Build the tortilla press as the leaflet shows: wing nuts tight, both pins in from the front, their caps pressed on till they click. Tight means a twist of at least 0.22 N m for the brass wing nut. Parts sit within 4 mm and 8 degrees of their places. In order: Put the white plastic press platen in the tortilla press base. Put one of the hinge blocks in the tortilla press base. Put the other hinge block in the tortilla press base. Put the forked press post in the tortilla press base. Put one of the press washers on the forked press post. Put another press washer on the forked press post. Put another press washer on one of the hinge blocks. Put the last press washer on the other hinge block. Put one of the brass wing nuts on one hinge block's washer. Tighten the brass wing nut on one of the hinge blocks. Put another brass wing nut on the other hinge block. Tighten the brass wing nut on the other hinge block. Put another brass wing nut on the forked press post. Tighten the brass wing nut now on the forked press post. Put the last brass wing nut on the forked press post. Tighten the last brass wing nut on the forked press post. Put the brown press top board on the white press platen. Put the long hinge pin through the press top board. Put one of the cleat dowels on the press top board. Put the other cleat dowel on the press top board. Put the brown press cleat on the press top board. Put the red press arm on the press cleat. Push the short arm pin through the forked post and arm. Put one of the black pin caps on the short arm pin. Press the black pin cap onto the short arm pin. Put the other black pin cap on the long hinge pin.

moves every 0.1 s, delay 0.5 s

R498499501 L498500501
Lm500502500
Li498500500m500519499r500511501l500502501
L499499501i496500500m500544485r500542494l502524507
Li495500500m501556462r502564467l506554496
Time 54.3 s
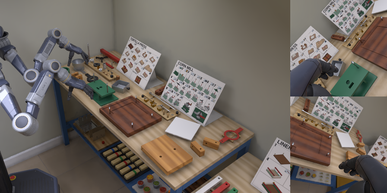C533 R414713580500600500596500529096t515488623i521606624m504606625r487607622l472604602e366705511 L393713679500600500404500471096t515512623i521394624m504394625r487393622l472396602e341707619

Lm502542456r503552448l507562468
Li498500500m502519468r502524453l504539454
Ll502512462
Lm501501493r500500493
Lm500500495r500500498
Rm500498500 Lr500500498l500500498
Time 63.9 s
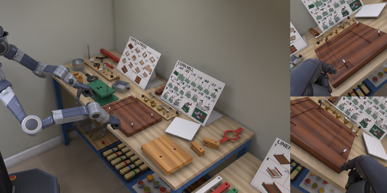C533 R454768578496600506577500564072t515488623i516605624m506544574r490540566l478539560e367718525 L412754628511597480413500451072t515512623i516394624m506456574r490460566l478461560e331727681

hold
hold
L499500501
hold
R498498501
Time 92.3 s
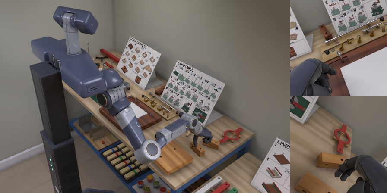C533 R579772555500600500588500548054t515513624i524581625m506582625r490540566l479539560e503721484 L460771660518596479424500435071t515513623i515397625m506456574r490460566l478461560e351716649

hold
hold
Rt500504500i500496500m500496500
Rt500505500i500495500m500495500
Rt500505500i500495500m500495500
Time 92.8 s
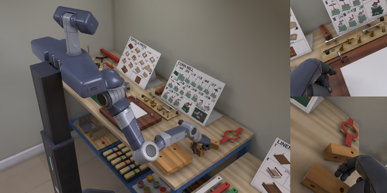C533 R579784555500600500587500549054t515513624i524581625m506582625r490540566l479539560e501725486 L460771660518596479424500435071t515513623i515397625m506456574r490460566l478461560e351716648

Rt500504500i500495500m500495500
Rt500504500i500495500m500495500
Rt500504500i500495500m500495500
Rt500504500i500495500m500495500
Rt500504500i500495500m500495500
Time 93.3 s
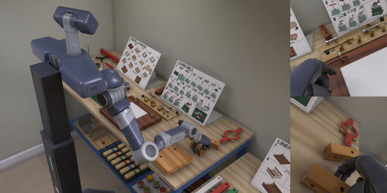C533 R579784555500600500587500549045t515517624i524577625m506577625r490540566l479539560e501725486 L460771660518596479424500435071t515513623i515397625m506456574r490460566l478461560e351716649

Rt500504500i500495500m500495500
Rt500504500i500495500m500495500
Rt500501500i500499500m500499500
Rt501515496i499493498m500494497r500500498l500500498
Rt502530489i498486495m500487494r500500497
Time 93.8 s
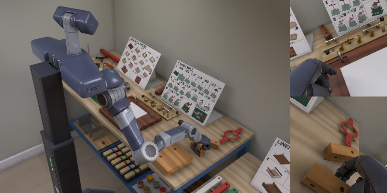C533 R579784555500600500587500549032t515522624i524569625m506570625r490540566l479539560e501725486 L460771660518596479424500435071t515513623i515397625m506456574r490460566l478461560e351716649

Rt504540483i498481493m499482492l501500497
R499497500i498481493m499482492r500500497l501501497 L499498500500501500500
R498485501i497479493m499481492r500500497 L496490503501505501500
R495473505r500500497l501501498e506491495 L493480506503509502500
R486467517500499500500r500500497l500500498 L491471508504514502500
R476468529500498500500 L489467510505517503500
R469473537500498500500r500501497l500500498 L487466513505517503500
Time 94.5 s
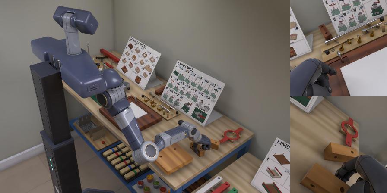C533 R579784555500600500587500549026t515526624i524567625m506567625r490540564l479539557e501725486 L460771660518596479424500435071t515513623i515397625m506456574r490460566l478461560e351716649

R467479541500498500500e511502515 L485467514505517502500
R466484542r500501498l500501498e513502519 L483469516505518502500
R466487542500498500500e513503523 L481472519505518502500
R465489542r500501498e513504527 L478476521505517501500
R465490542500498500500e513503530 L476481522506518501500
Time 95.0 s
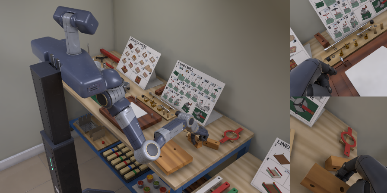C533 R572770564500600500587500550026t515526624i523567625m507567625r490540560l479540554e503723487 L455758665509598483411500454071t515513623i515397625m506456574r490460566l478461560e349693661

R465491543500498500500l500501499e513502534 L474487524506518500500
R465493543500498501500r499501499e513501537 L474492524505517500500
R465494543500498501500e512500539 L478496520504514500500
R465495542500498500500e511498541 L484499514504511500500
R466496542e508497543 L492500507502506500500
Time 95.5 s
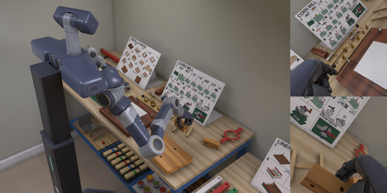C533 R553763588500600500585500553026t515526624i523567625m507567625r490541557l478541552e510725500 L445743676501600492401500485071t515513623i515397625m506456574r490460566l478461560e343677660

R465496542501498500500e505496545 L497499501501502500500
R465497542501498500500e503494546
R465497542501498500500e499493548
R465498542500498500500e496491548
R465498542500498500500e492490548
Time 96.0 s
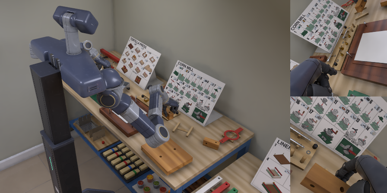C533 R534760612500600499583500556026t515526624i523567625m507567625r490542556l478542551e516724522 L434740687500600500401500511071t515513623i515397625m506456574r490460566l478461560e341681656

R465499542501498500500e488489547
R465500542501498500500e484488546
R466501542e480487545
R465501542501498500500e476486544
R465503542e472485542
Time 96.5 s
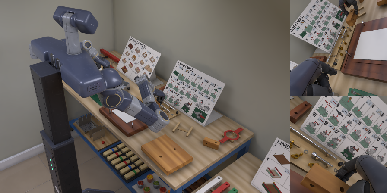C533 R516758636500600499581500558026t515526624i523567625m507567625r490542556l478542551e515720548 L433740687500600500401500512071t515513623i515397625m506456574r490460566l478461560e340681656

R467504540501498500500
R473505532
R481504523501499500500
R490502511
hold
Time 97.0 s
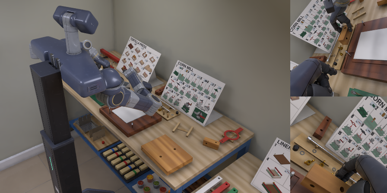C533 R497759660500600499579500561026t515526624i523567625m507567625r490542556l478542551e503713572 L433740687500600500401500512071t515513623i515397625m506456574r490460566l478461560e340681656

hold
R501500498
hold
hold
R501501499502500501500
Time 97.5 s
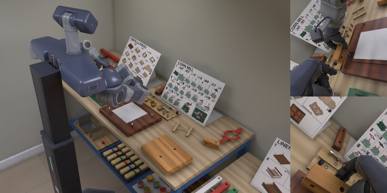C533 R485762674500600499578500562026t515526624i523567625m507567625r490542556l478542551e493709582 L433740687500600500401500512071t515513623i515397625m506456574r490460566l478461560e340680656

R502503498504500502500
R502503497504500501500
R501502498
R501502499
R501502499
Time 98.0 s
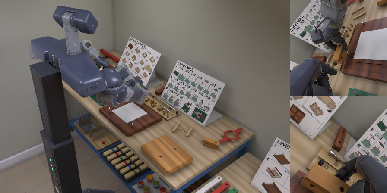C533 R486762674500600500578500562026t515526624i523567625m507567625r490542556l478542551e494709582 L433740687500600500401500512071t515513623i515397625m506456574r490460566l478461560e340681656

R500503498
R500504498
R500504499
R499503499
R499503498
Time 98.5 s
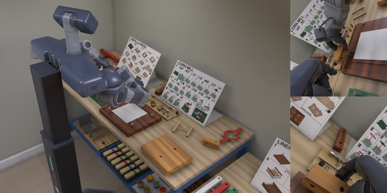C533 R487764674498600504578499562026t515526624i523567625m507567625r490542556l478542551e495711580 L433740687500600500401500512071t515513623i515397625m506456574r490460566l478461560e340681656

R500504498
R500505499
R500504499
R500504498
R500504498
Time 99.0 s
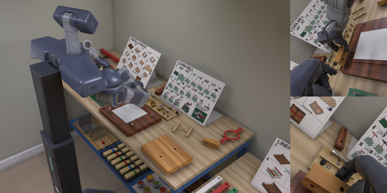C533 R486767674498600504578499562026t515526624i523567625m507567625r490542556l478542551e494712580 L433740687500600500401500512071t515513623i515397625m506456574r490460566l478461560e340681656

R500505498
R500504499
R500504499
R500504498
R500504498
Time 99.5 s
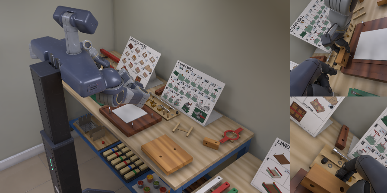C533 R486769674499600504578499562026t515526624i523567625m507567625r490542556l478542551e493713580 L433740687500600500401500512071t515513623i515397625m506456574r490460566l478461560e340681656

R500504499
R499504499
R500504498
R500504498
R500504499
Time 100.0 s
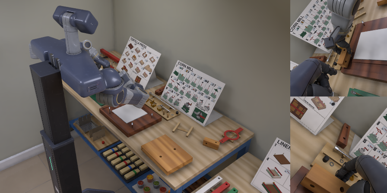C533 R487773673498600504578499562026t515526624i523567625m507567625r490542556l478542551e492714579 L433740687500600500401500512071t515513623i515397625m506456574r490460566l478461560e340681656

hold
hold
R500499498
hold
hold
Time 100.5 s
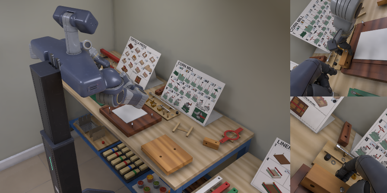C533 R487775674498600504578499562026t515526624i523567625m507567625r490542556l478542551e491714579 L433740687500600500401500512071t515513623i515397625m506456574r490460566l478461560e340681656

hold
hold
R500499497
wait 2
R500498499500500501500
R500499499499499501500
hold
R499500498500499500500
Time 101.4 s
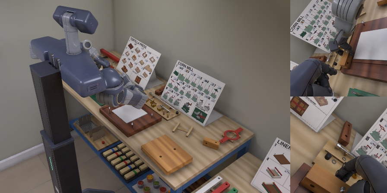C533 R487776673499600504578499562026t515526624i523567625m507567625r490542556l478542551e491715579 L433740687500600500401500512071t515513623i515397625m506456574r490460566l478461560e340681656

R500501498500501500500
R500501498500502500500
R500501499
R500501499500499500500
R500501498e502498501
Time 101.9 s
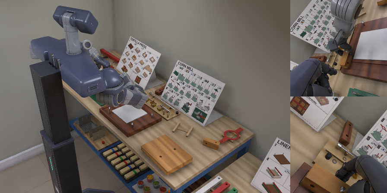C533 R486776673498600503577500563026t515526624i523567625m507567625r490542556l478542551e491715579 L433740687500600500401500512071t515513623i515397625m506456574r490460566l478461560e340681656

R499501498
hold
hold
hold
R500496498
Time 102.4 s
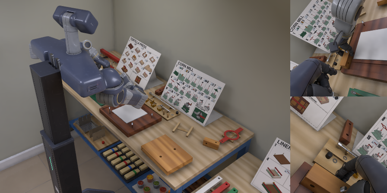C533 R487777673498600503578500563026t515526624i523567625m507567625r490542556l478542551e491714580 L433740687500600500401500512071t515513623i515397625m506456574r490460566l478461560e340681656

R500493498
hold
hold
hold
R499498499500499499500
hold
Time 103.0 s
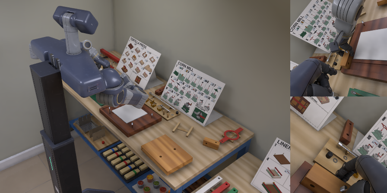C533 R486776673498600503578500563026t515526624i523567625m507567625r490542556l478542551e492714580 L433740687500600500401500512071t515513623i515397625m506456574r490460566l478461560e340681656

R499499499500501499500
R500500499500503500500
R500500499500503500500
R500499499500503500500
R500499498501501500500
